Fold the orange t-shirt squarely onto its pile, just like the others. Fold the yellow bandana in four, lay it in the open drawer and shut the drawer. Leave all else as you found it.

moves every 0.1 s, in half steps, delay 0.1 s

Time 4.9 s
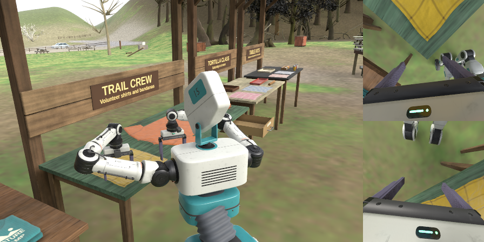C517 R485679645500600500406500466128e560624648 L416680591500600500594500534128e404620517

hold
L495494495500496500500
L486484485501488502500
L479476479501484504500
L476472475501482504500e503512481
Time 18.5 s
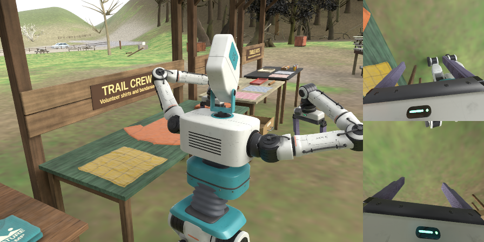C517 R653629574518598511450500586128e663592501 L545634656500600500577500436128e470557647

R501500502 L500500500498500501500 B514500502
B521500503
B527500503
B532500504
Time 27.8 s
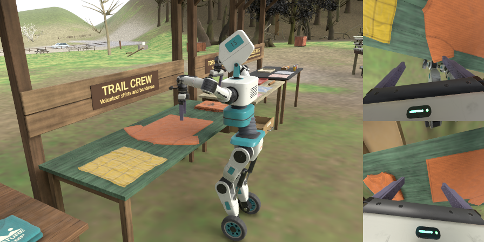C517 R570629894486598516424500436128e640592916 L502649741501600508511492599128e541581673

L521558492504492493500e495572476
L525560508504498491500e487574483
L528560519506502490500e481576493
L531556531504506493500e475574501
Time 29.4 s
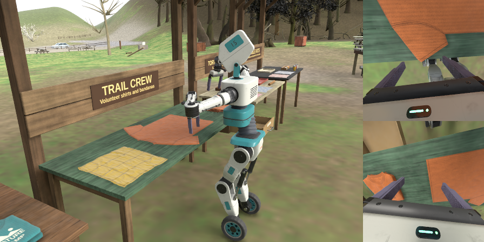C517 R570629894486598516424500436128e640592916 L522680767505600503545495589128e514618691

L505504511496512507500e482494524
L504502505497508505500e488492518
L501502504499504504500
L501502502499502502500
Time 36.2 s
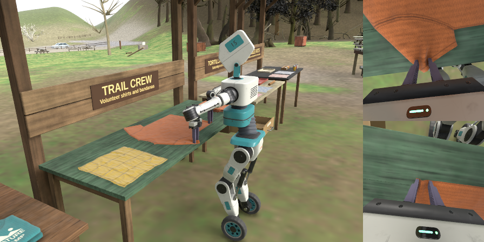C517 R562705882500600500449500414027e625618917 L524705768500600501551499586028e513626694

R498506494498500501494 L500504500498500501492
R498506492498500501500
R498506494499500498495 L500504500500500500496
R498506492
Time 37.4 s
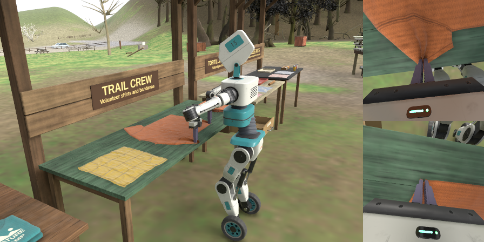C517 R560705879499600500449500414007e622618917 L524705768500600500551500586005e513626695

hold
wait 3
R499498498 L498486499
R499488498 L496466499
R498480501499500498500 L493454504500500500495
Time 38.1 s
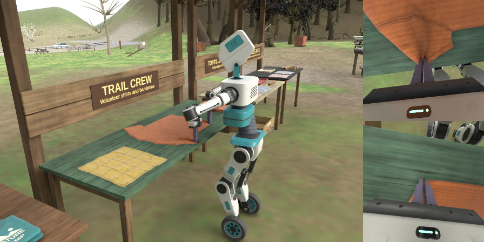C517 R560704879500600500449500414006e622618917 L524703768500600500551500586005e513625694

R495478504499500498495 L490450507
R491476505 L482448511501500502500
R491476505499500498500 L477448515
R488476508 L471448516501500502500
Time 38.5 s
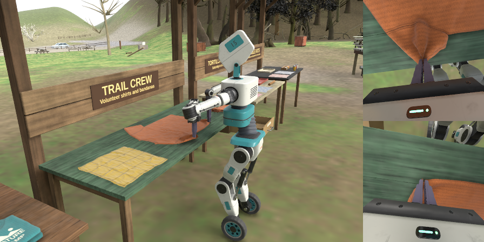C517 R558699880501600499449500414004e622616917 L521692770499600501551500586003e511621695

R484476511497500497500 L464448520
R480476512 L456448527501500502500
R479476514497500497500 L449450533503502503500
R476478517496500495500 L441454535503500503500
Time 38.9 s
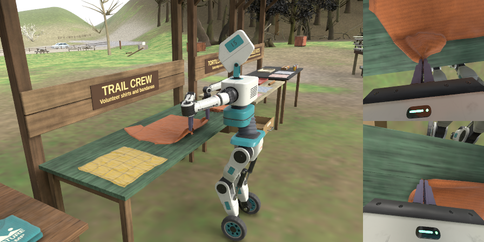C517 R555694882503600498449500414004e619614916 L512680775498600501551500586003e508618700

R472480518498500494500 L436458537502500506500e481482536
R470484519498498494500 L429464543502500506500e480482541
R468486519496498495500 L426472546504500505500e482488540
R467490522496500495500 L422480547504500507500
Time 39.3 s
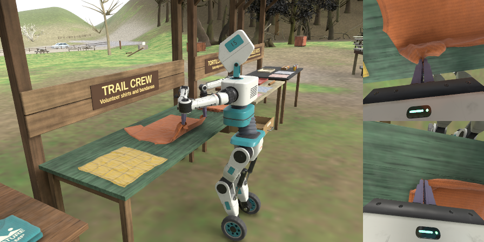C517 R549690886508600495449500414004e613613914 L497671784495600503551500586003e504615709

R467494522498500494500 L418486548504500507500
R464496520496500495500 L417494550504500507500
R465500522496500495500 L418502550504500507500
R467504522496500495500 L420510547504500507500
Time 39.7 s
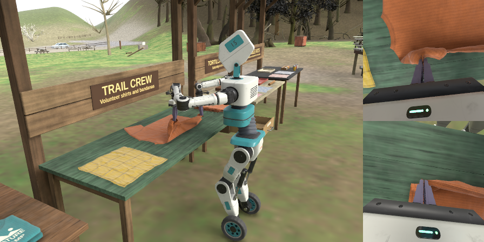C517 R541688891512599492449500414004e604613911 L479669795492600505551500586003e500614721

R469506521498500494500e459498480 L421518545504500507500
R470508519499500496500 L427528543
R472512518499500496500 L432534540502500506500
R476516517497500497500 L439538536502500508500e498510546
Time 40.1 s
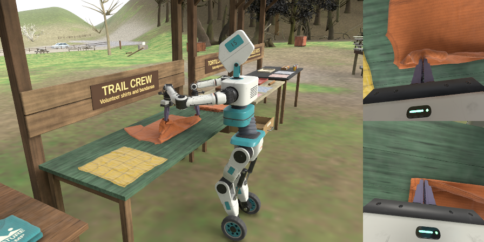C517 R534690895516598490449500414004e596614907 L463673805489599507551500586003e499616733

R477516515497500497500 L445542532504500507500e500506537
R480516512499500498500 L452544528e503514539
R482518511499500498500 L461546523501500504500e504518538
R486520510499500498500 L470548519501500504500
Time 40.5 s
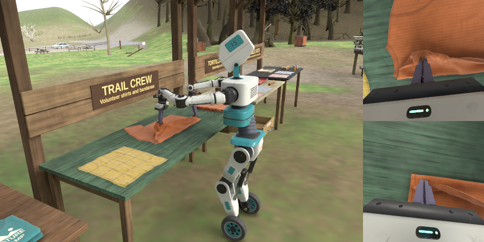C517 R529693898519597488449500414004e590616902 L451682812486599509552500586003e499619743

R491518507499500498500 L475548515
R493518504 L480546510
R493518504 L486544508501500504500
R497516503 L491542507
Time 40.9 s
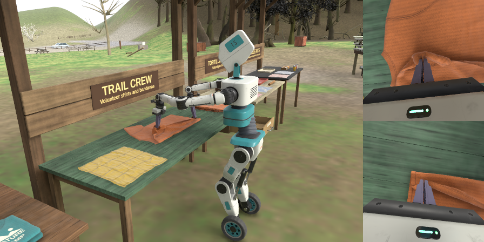C517 R527698900520597488449500414004e586619899 L446692815485598509551500586003e501623748

R498514501 L494536502
L498520501
R500502500499498498500
hold
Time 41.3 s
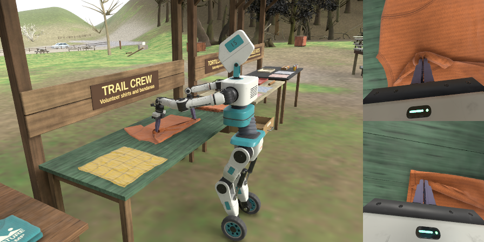C517 R527700900520597488449500414004e586620898 L445699815483598509552501586003e501625749

hold
R508494498 L514482492499500496500
R513486494499500498500 L529464484498500494500
R516480491 L535454478496500493500
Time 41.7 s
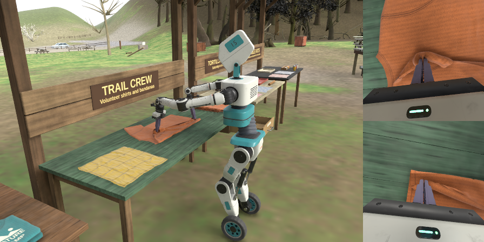C517 R528699900521597488449500414004e587619900 L447696814485598509552500586003e501624746

R518480489497500497500 L537454477495500491500
R520482490 L540454478495500491500e494476473
R520482490497502497500 L541454476495500491500e494474473
R520482490497502497500 L544456473495500491500
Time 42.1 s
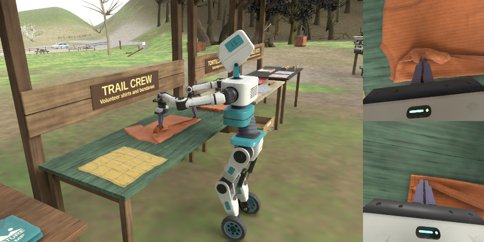C517 R532695897523596486449500414004e590617903 L456686809490599506551500586003e499619739

R521484488497500497500 L546458472493500490500
R521488488499500496500 L547462474493498490500
R521490488499500496500 L546464472495498489500
R523492487496500495500e508490508 L550468469495500489500
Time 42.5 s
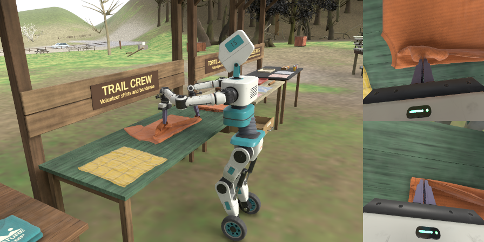C517 R536692895525596485448500414004e594616905 L466676803497600502551500586003e499616733

R523492487496500495500e510492507 L553472468495500491500
R525494485496500495500e510498507 L557476467496500493500
R527496484496500493500 L559478465496500493500
R521498488496500493500 L548484472496500493500
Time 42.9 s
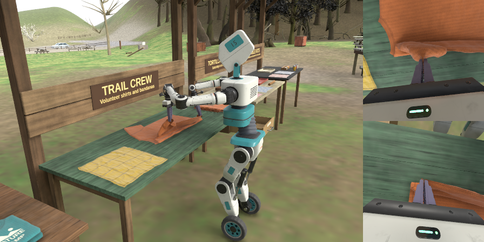C517 R542690892529594483448500414004e596615907 L478670796502600499551500586003e500615725

R512500492496500495500 L530490481496500493500
R503504497496500495500 L509502495496500495500
R496506501 L488514508497500497500
R489510505497498497500 L471528516497500497500
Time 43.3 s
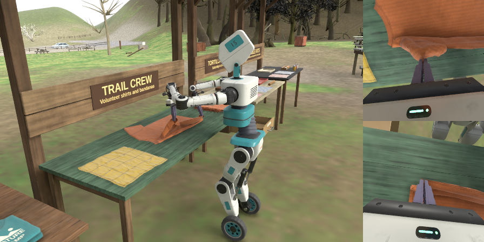C517 R544690890533592480448500414004e595616906 L483669793506600496551500586003e500615725

R484514511 L463538523
R482516511499500496500 L456542527500500500500
R482516511 L456542527500500500500
R484516509499500498500 L459542524500500500500e499506542
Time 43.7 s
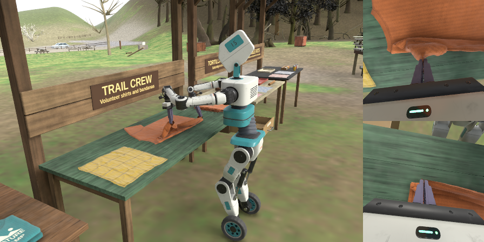C517 R540693892536591479449500414004e590618902 L475677798509599495550500586003e499618735

R486516508499500498500 L464540520
R488514508499500498500 L466538520
R488512508499500498500 L467538517
R488512508 L469536517
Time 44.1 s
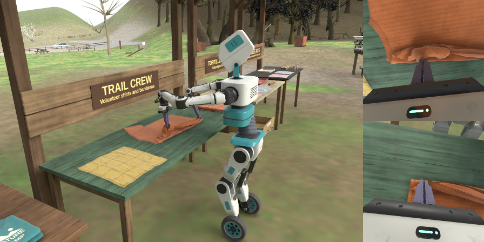C517 R537696894537590478448500414004e584621897 L467686803509599495551500586003e500620743

R490512507499498498500 L472536518
R491512507 L475536515
R491512505499500498500 L475534513
R493510504 L477532515
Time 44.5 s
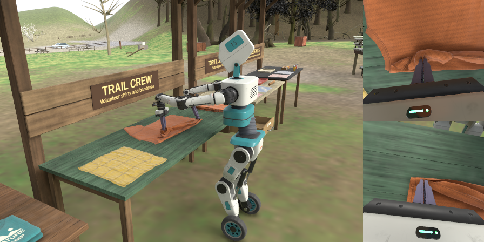C517 R535699896538589477449500414004e579623892 L461695806509599495551500586003e502623752

R493510504 L481528514
R495506504500500500500 L490516507
hold
hold
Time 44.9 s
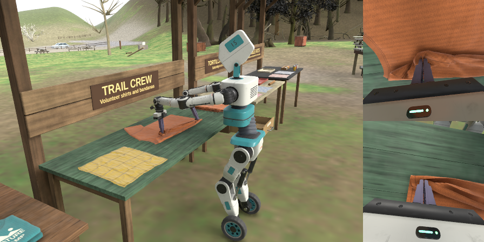C517 R534701896539589477448500414004e577624889 L458699809509599495551500586003e503624758

hold
hold
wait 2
R502488499501500502500 L503470497
R504476499501500504500 L509440493501502502500
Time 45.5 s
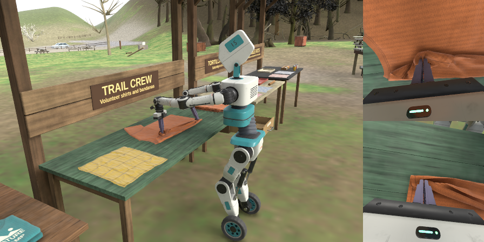C517 R534700896539589477449500414004e578623890 L458699808509599495551500586003e503623756

R503470497502500506500 L516424489503502503500
R505468496504500507500 L519424486503500503500e485468448
R507468496504500507500 L523422485e491462453
R509468495502500506500 L527424484501500502500
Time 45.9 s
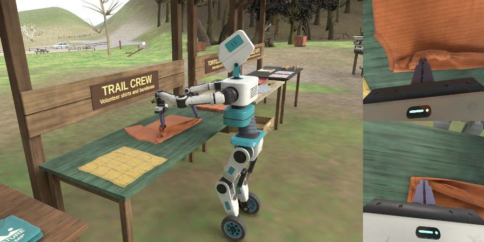C517 R535694896535592480449501414004e586618899 L461682806506600497551500586003e499616745

R510472493502500506500 L530430481501500504500
R510476493504500507500 L534438480503500503500
R512480492504500507500e532482524 L535452478503500503500
R516486489504500507500e534482524 L539466475503500503500
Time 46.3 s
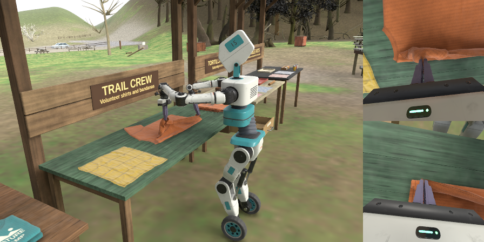C517 R537688894529594482449500414004e593614905 L468667802502600499551500586003e499612734

R518494489505500509500 L546484472
R523498485505498509500 L553496468500502500500
R526498482505498509500 L562500462e508500446
R532500481505500509500 L571500457
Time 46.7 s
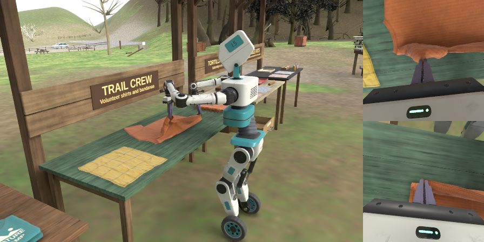C517 R542687891523596487449500414004e602612910 L479664795500600500552500586003e500612723

R535500478505500509500 L576500454
R537500475505500509500 L578502453
R535500478505500509500 L575502456
R532500481505500509500 L569502458
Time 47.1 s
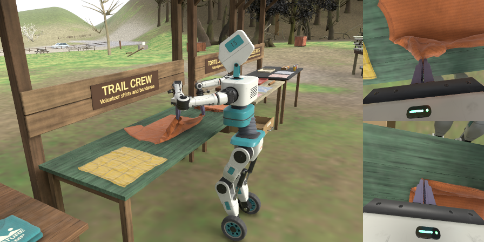C517 R549687886515598491449500414004e612612914 L495664785499600500552500586003e503613710

R528506482505500509500 L564512461
R524512483505500509500 L561528464
R525522485504500507500 L559548467
R523528485504500507500 L555562468e520514461
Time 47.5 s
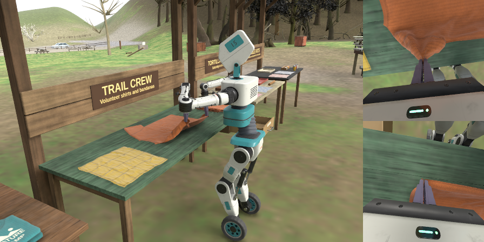C517 R555688882508600495449500414004e619613916 L509668776500600500552500586003e507615701

R521532486504500507500 L548570472e519516465
R518534489504500507500 L541572476e518520474
R510530493504500507500 L529568484
R507526496504500505500 L516558489
